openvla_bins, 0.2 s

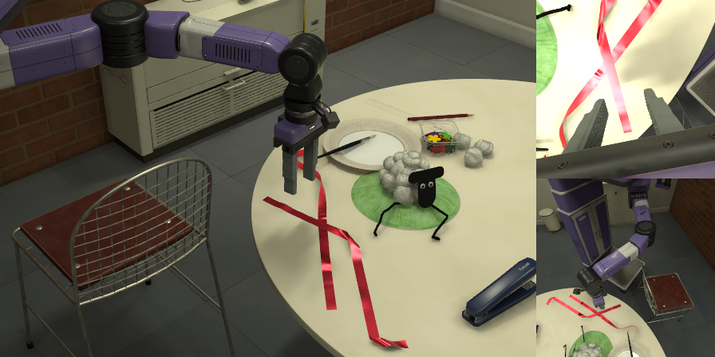R 63 4 1472, 0 83 56, -63 44 -64, 50. Camera 1684, 0 -82 -57

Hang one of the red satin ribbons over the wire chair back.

131 145 155 128 125 126 116
